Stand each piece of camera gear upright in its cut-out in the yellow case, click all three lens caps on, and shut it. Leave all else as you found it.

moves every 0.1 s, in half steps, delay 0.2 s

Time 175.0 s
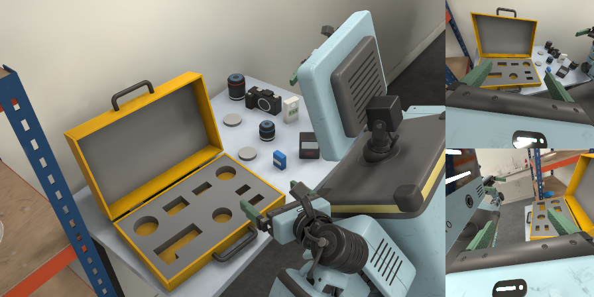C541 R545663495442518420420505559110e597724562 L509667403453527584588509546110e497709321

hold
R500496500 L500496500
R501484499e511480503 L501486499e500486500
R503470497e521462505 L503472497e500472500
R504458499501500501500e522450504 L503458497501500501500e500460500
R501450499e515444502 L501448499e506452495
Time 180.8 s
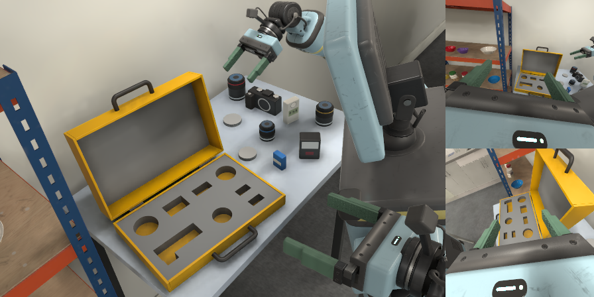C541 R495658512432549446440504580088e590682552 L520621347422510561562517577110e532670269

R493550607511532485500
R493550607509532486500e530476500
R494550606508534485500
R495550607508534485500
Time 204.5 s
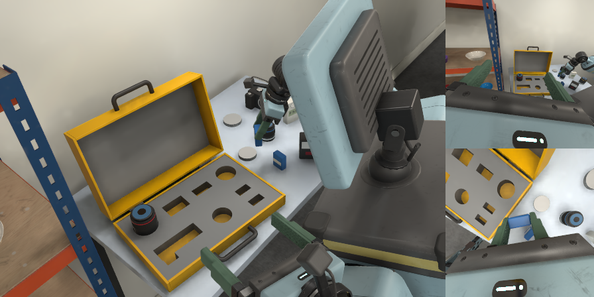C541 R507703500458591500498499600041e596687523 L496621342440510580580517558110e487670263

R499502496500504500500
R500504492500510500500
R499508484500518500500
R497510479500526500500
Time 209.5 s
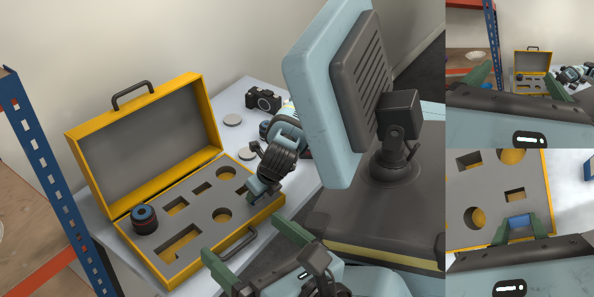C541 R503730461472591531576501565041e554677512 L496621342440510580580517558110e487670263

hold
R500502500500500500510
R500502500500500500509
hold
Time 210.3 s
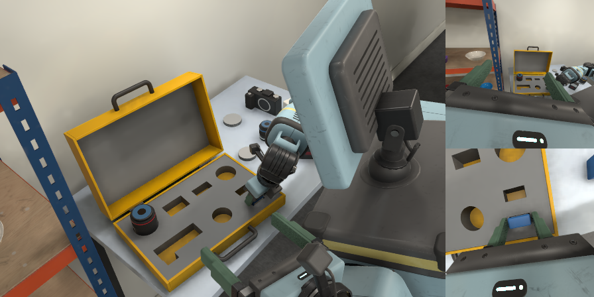C541 R503730461472591531576501565050e554677512 L496621342440510580580517558110e487670263

R503444524
R509444549499500499525
R514460577e574472536
R516480597500502500500e590482539
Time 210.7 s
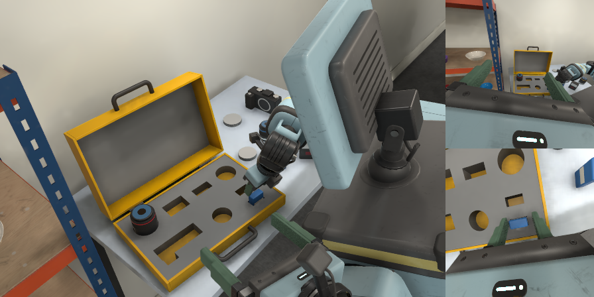C541 R504720466472591531576501565051e560672515 L496621342440510580580517558110e487670263

R517494604e596494534
R518500603500502500500e594502525
R517500601e588502519
R516500603500502500500e583502513
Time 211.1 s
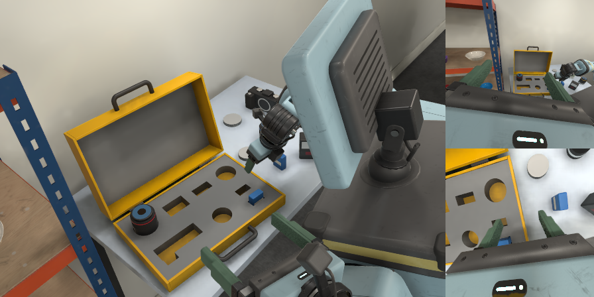C541 R508718488473591531576501564075e580670522 L496621342440510580580517558110e487670263

R517500604e576502509
R517498604501502501500e569500504
R518504603e561502501
R517498601
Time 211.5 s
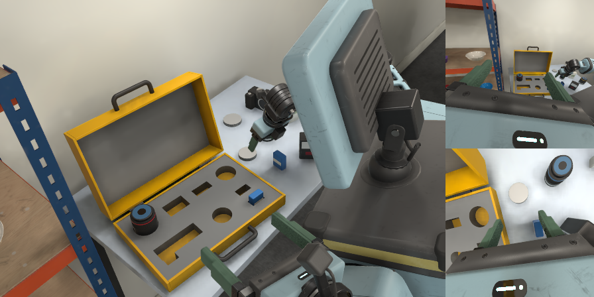C541 R511718511473591531577501563075e597670524 L496621342440510580580517558110e487670263

R516500600500502500500
R515504593
R514508580
R510516561
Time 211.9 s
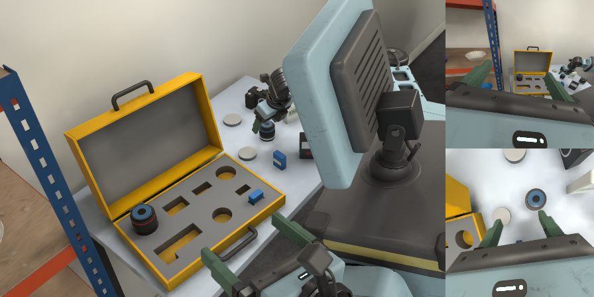C541 R515718532473591532578501563075e606670524 L496621342440510580580517558110e487670263

R505522538501502501500
R503520521
R502514509
R501508501
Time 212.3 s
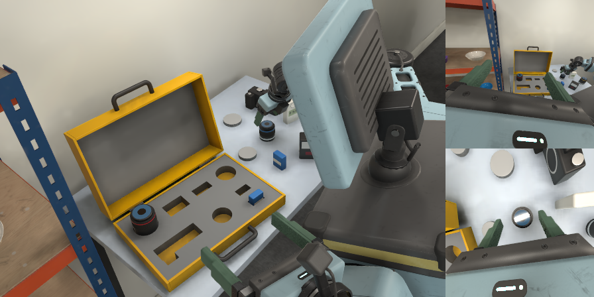C541 R516722542473591532578501562075e609672524 L496621342440510580580517558110e487670263

hold
R499502499
hold
hold
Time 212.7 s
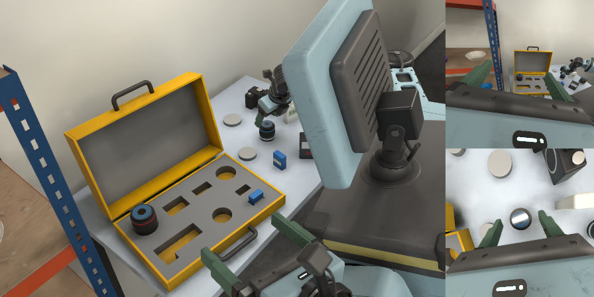C541 R517723542473591532578501562075e609672524 L496621342440510580580517558110e487670263

hold
R500514500500500500490
R500528500
R499540501
R497540500
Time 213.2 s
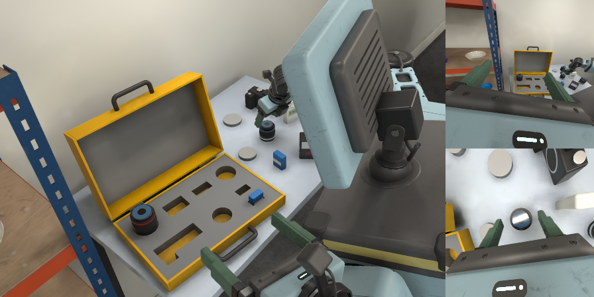C541 R516725542473591532578501562065e608673524 L496621342440510580580517558110e487670263

R497530500
R499514501
R500506500
hold
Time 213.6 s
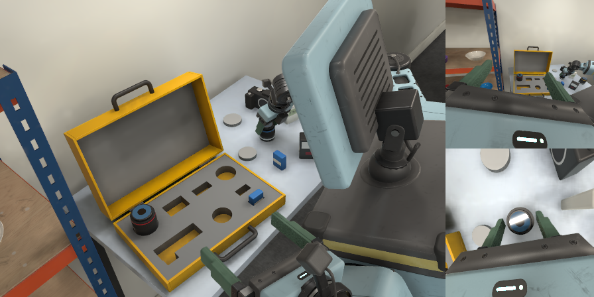C541 R516732542473591532578501562065e608675524 L496621342440510580580517558110e487670263

hold
R500500500500498500460
R500500500500498500460
R500500500500500500460
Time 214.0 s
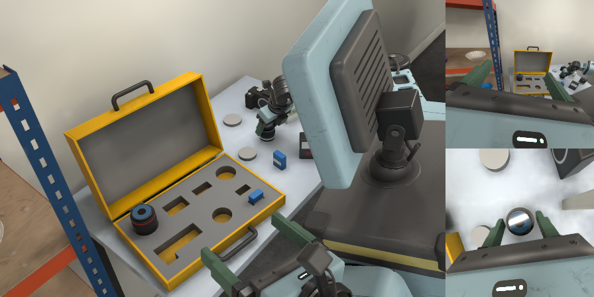C541 R516733542473591532578501562065e608675524 L496621342440510580580517558110e487670263

R500502500500500500490
R500502500500500500490
R500502500500500500490
hold
hold
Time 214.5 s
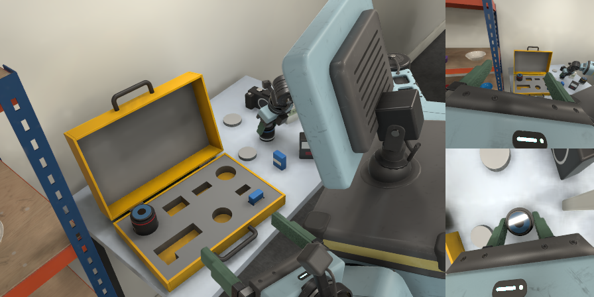C541 R516733542473591532578501563052e608675524 L496621342440510580580517558110e487670263

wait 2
R500488500
R499470496
R494442484500498500500e496478501
R487426468500496500500
R476430441500490500500
R467448417499486499500
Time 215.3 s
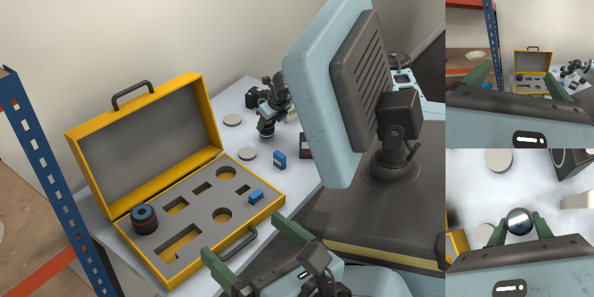C541 R515724540472591532577501563052e607671524 L496621342440510580580517558110e487670263

R459470402500484500500
R458488398500482500500
R458498395500482500500e439494499
R458500395500482500500e434492496
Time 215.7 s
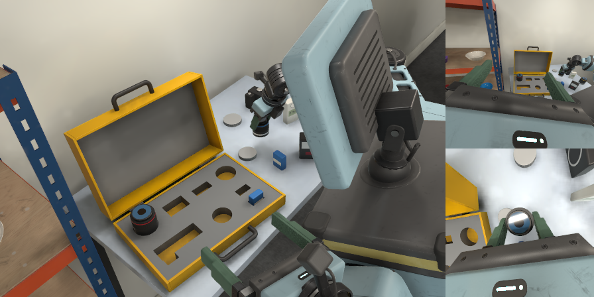C541 R508715521469591529570501571052e598670524 L496621342440510580580517558110e487670263

R456498396500482500500e428494493
R458500395499482499500e424498488
R458500395500482500500e420498484
R458500395499482501500e417496478
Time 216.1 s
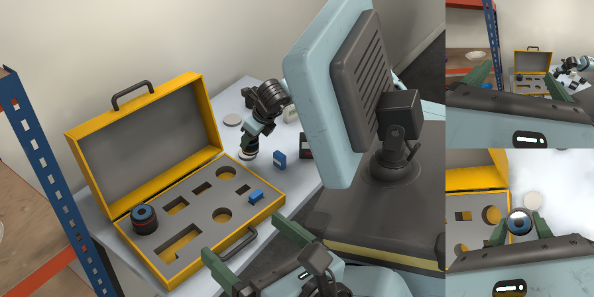C541 R498714499466591525560501580052e582668523 L496621342440510580580517558110e487670263

R458502395500482500500e415498472
R458498395500482500500e415498467
R458500395499480501500e417498460
R460506398499482501500e420500454
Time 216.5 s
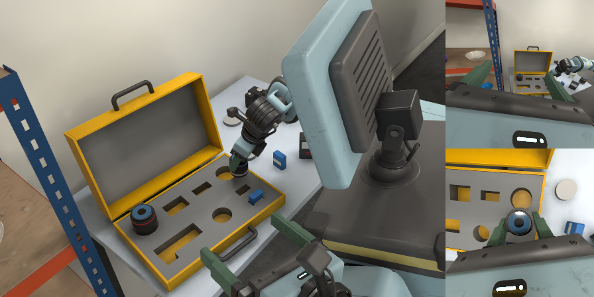C541 R489714476463591520548501587052e563668517 L496621342440510580580517558110e487670263

R464510408500484500500
R469516419500486500500
R477524442499490501500
R486524464499494501500
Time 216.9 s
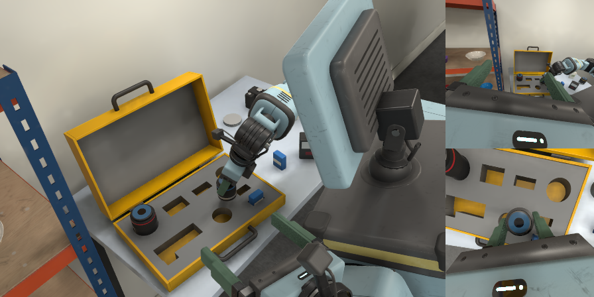C541 R481716454461591515537501593052e547669507 L496621342440510580580517558110e487670263

R494520484
R499512496500498500500
R500506500
R501504501
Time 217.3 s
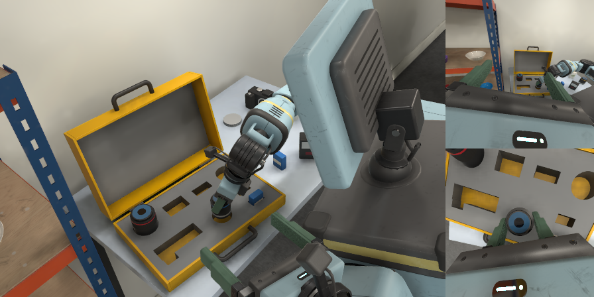C541 R478721448460591513533501594052e544671504 L496621342440510580580517558110e487670263

hold
hold
hold
R500504500
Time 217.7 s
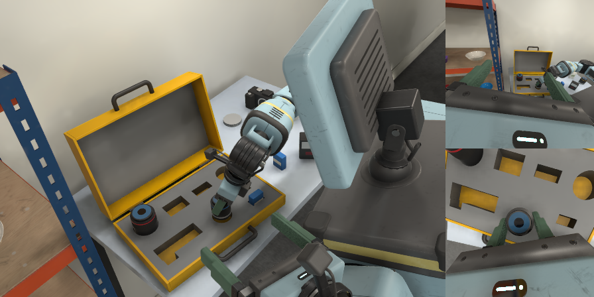C541 R478722448460591513533501595052e544672504 L496621342440510580580517558110e487670263

R500508500
R500512500
R500514500501500499500
R500520500
R500524500
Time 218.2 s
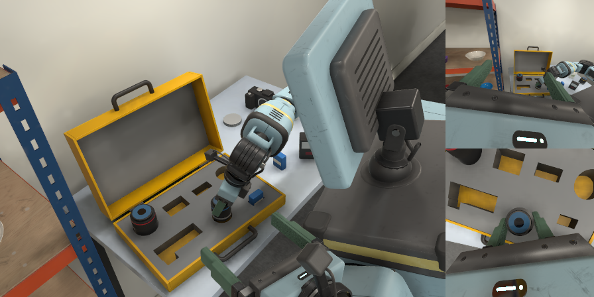C541 R478724448460591513533501595052e544673504 L496621342440510580580517558110e487670263

R500526500
R500524500
R500518500
R500510500
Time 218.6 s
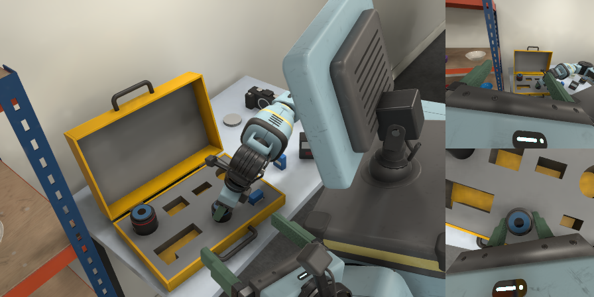C541 R478729448461591513533501595052e544676504 L496621342440510580580517558110e487670263

hold
hold
hold
R500500500500500500510
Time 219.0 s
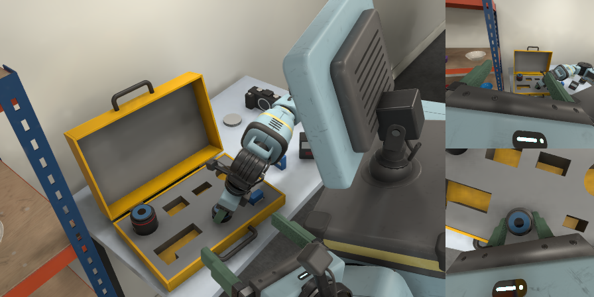C541 R478731448460591513533501595052e544677504 L496621342440510580580517558110e487670263

hold
hold
hold
R500494500
R500480500
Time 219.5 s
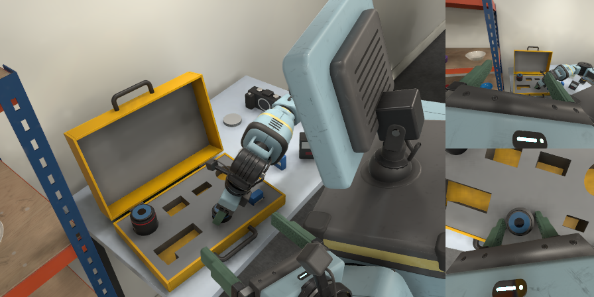C541 R478731448460591513533501595062e544677504 L496621342440510580580517558110e487670263

R501458504e501470504
R502432509500502500500e505456509
R509426530500504500500e522458518
R517436563500506500500e547466536
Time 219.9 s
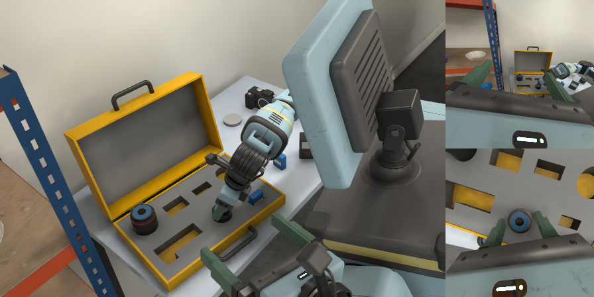C541 R478722449460591513533501594062e544671505 L496621342440510580580517558110e487670263

R525460589499508499500e567480547
R528486602499508499500
R528496607500508500500
R530504606500508500500
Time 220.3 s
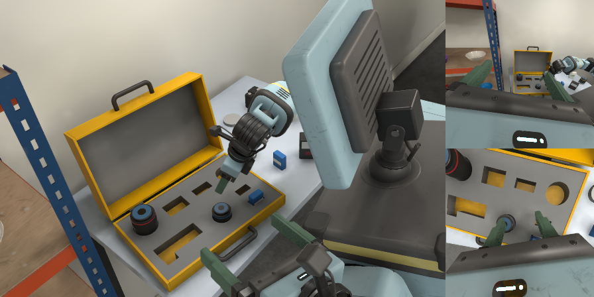C541 R483712466461591515538501593062e557667514 L496621342440510580580517558110e487670263

R528500605500508500500
R530500606501510499500
R530500606500510500500e574498522
R530500606501508501500e573496517
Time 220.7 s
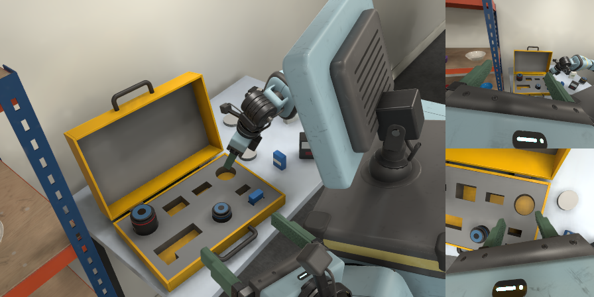C541 R490713489462591517544501590062e575669521 L496621342440510580580517558110e487670263

R528500607501508501500
R530500606500508500500
R530500606500510500500
R530500606501510499500
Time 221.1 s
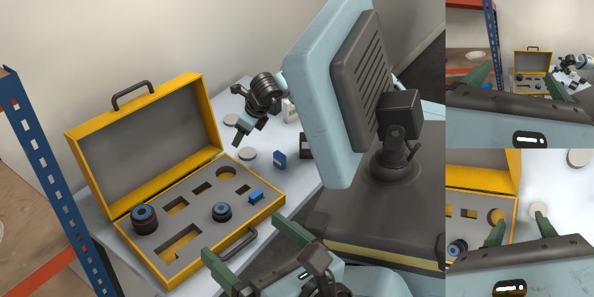C541 R496712512463591520549501587062e590669524 L496621342440510580580517558110e487670263

R528500605501508499500
R528500605500508500500
R528500607500510500500e527496500
R530500606500510500500
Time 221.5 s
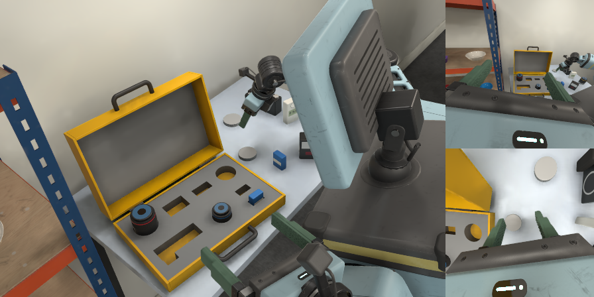C541 R502712535465591522555501584062e599670524 L496621342440510580580517558110e487670263

R530500606501508501500
R530500606501508501500
R528500605501510501500
R528500605501510499500
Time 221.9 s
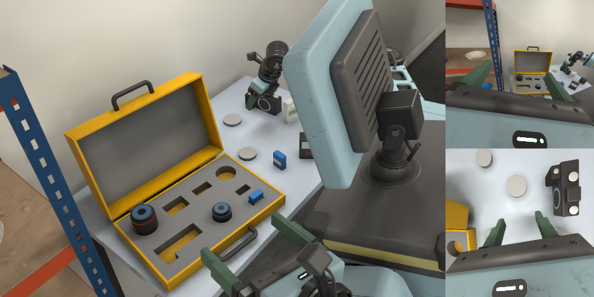C541 R509713559466591525560501580062e602670524 L496621342440510580580517558110e487670263

R526504599501508499500
R522506586500506500500
R517512566501506501500
R512520546
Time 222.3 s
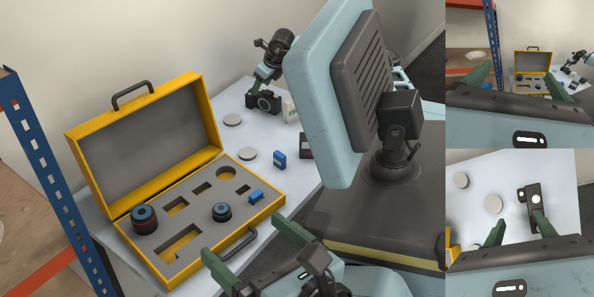C541 R515713580468591526565501576062e598670524 L496621342440510580580517558110e487670263

R506522524
R502516509
R501508501500502500500
R500504500
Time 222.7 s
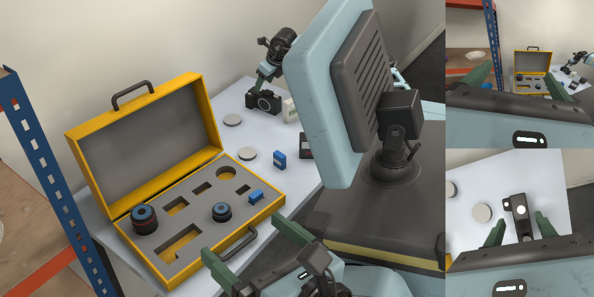C541 R516717586468590528566501575062e595672524 L496621342440510580580517558110e487670263

R500504500
hold
hold
hold
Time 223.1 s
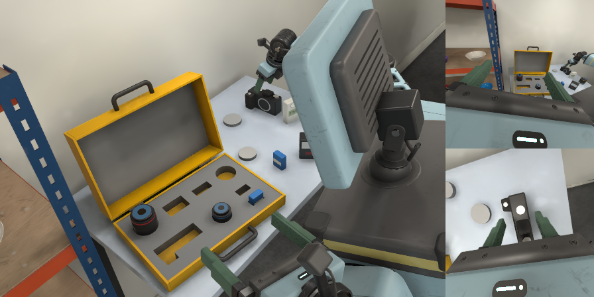C541 R516718586468591528567501574062e595672524 L496621342440510580580517558110e487670263

R500506500500500500491
R500516500
R500530500
R499538499e500504500
R497536500
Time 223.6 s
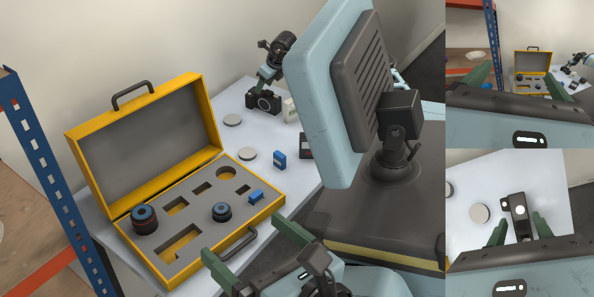C541 R516722586468591528567501574053e595673524 L496621342440510580580517558110e487670263

R499524501501500499500
R500516500
R500508500
hold
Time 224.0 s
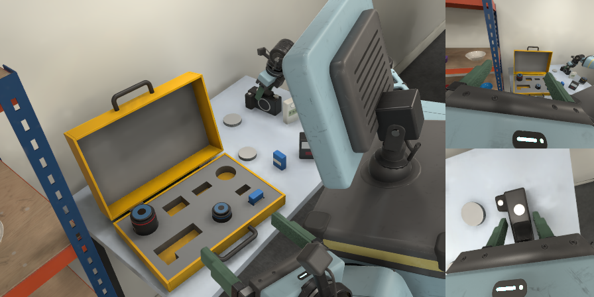C541 R516727586469591528567500574053e595674524 L496621342440510580580517558110e487670263

hold
R500500500500500500460
R500502500500500500460
R500502500500500500460
R500502500500500500460
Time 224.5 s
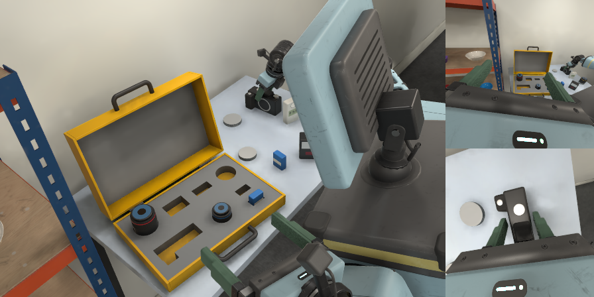C541 R516728586469591528567500574046e595674524 L496621342440510580580517558110e487670263

R500502500500500500490
R500502500500500500490
R500502500500500500490
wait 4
R500490500
R500472500
R500438500
R499414496
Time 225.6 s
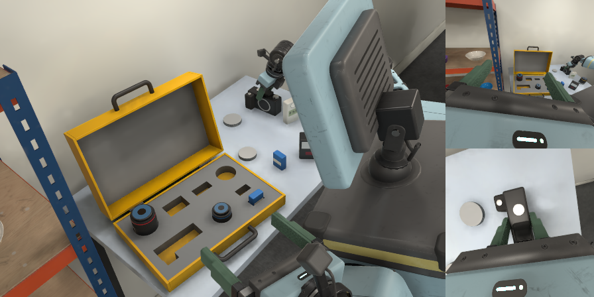C541 R516727586469591528567500574042e595674524 L496621342440510580580517558110e487670263

R496400484500496500500
R490404466499492501500
R484430436499484501500
R481462409500478500500
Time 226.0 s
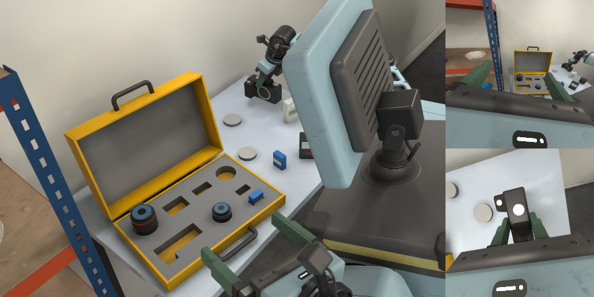C541 R516709584468591527565500576042e596668524 L496621342440510580580517558110e487670263

R477484396500476500500
R476496391500474500500
R475500390500474500500
R475500390499474501500e513496499
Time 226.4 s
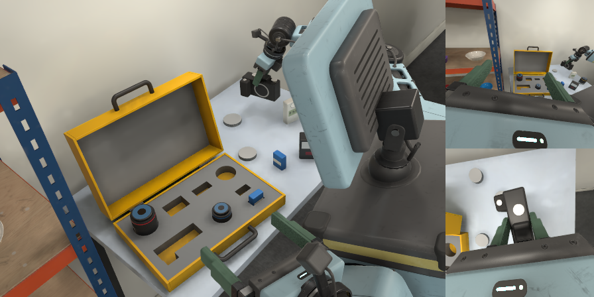C541 R511702565464591522553500585042e602667524 L496621342440510580580517558110e487670263

R474498388499472501500e507494499
R476498389499474501500e497498500
R476500389500474500500e490498501
R475500390500474500500
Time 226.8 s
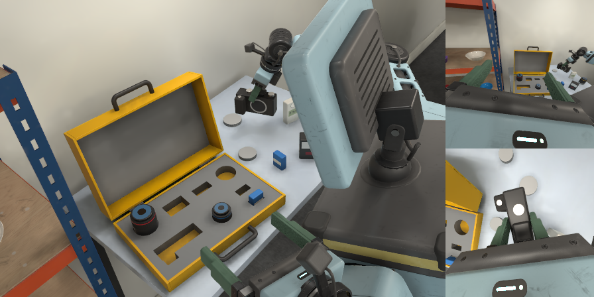C541 R506702541460591515535500594042e603667524 L496621342440510580580517558110e487670263

R475498390499474501500
R473496391499474501500
R470500394500474500500
R465498394500472500500
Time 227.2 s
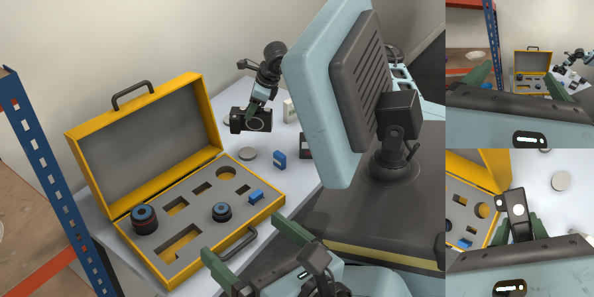C541 R501702517458591507516500599042e598666524 L496621342440510580580517558110e487670263

R459498396500472500500e437490493
R453498399500474500500e431486490
R449496403500474500500
R445498404499474501500
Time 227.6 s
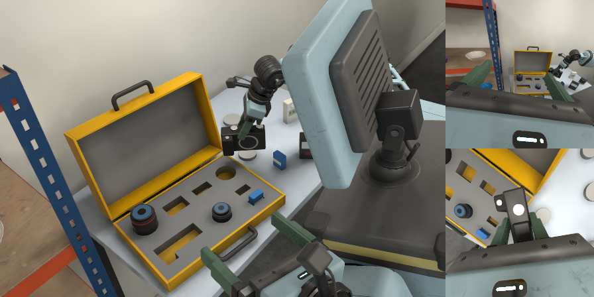C541 R492702494458591499495499600042e584665523 L496621342440510580580517558110e487670263

R442498407499474501500
R442498407500474500500
R442496407500474500500
R440496408499474501500e417492457
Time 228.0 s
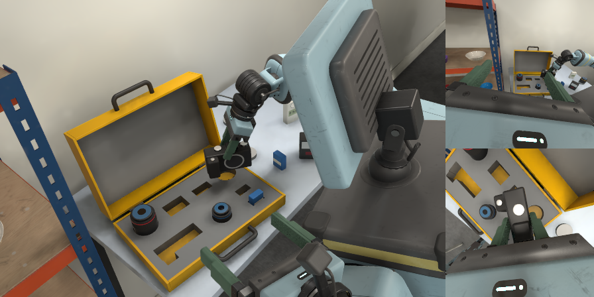C541 R480702474459591490476500597042e565665517 L496621342440510580580517558110e487670263

R440498408499474501500e420492451
R442498410500476500500
R442496407501476501500
R442498407500474503500
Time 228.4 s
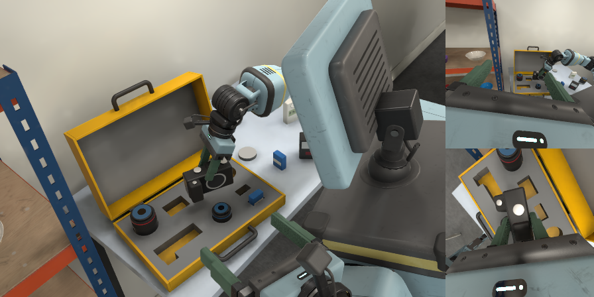C541 R467702454462591482457500590042e547664507 L496621342440510580580517558110e487670263

R443504408499474501500
R447514416500476500500
R459534435500482500500
R472552458499488501500
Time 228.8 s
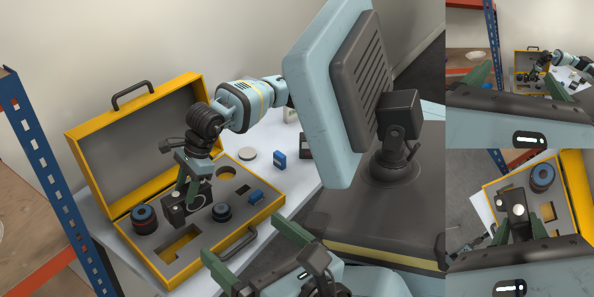C541 R454703434466591475441500581042e532665492 L496621342440510580580517558110e487670263

R488552481499494501500
R497542494
R500524500
R501514501
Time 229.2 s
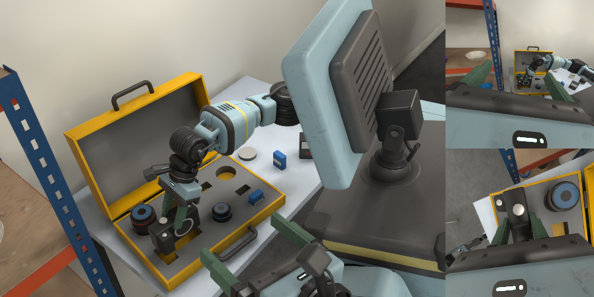C541 R449713425468591473435500576042e528671487 L496621342440510580580517558110e487670263

R501504501
hold
hold
hold
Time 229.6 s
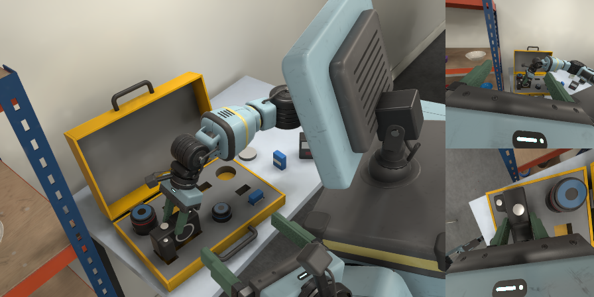C541 R449717425468591473435500576042e528672487 L496621342440510580580517558110e487670263

R500502500500498500500
R500508500
R501512501
R501512501
R500516500
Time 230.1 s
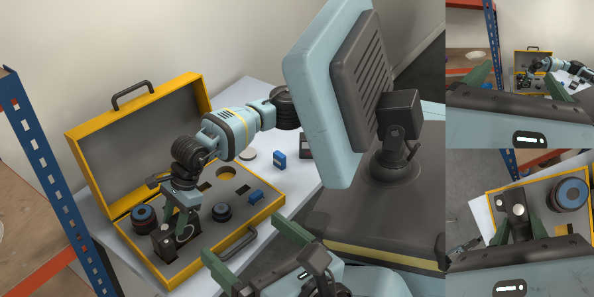C541 R449718425468591472434500575042e528673487 L496621342440510580580517558110e487670263

R500520500
R500524500
R501524501
R503518500
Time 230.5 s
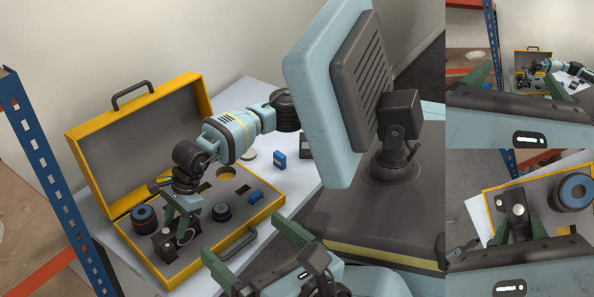C541 R449722425468591472434500575042e528676487 L496621342440510580580517558110e487670263

R500508500
hold
hold
hold
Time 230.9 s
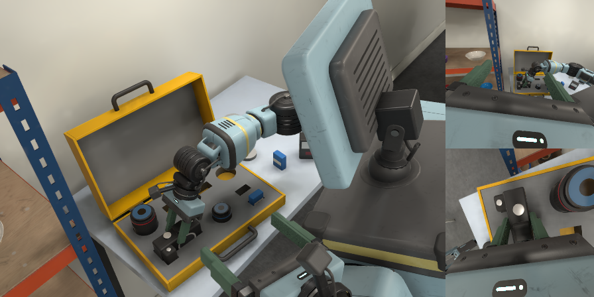C541 R449726426468591472434500575042e528677487 L496621342440510580580517558110e487670263

R501502499500500500510
R501502499500500500509
hold
hold
R501494501
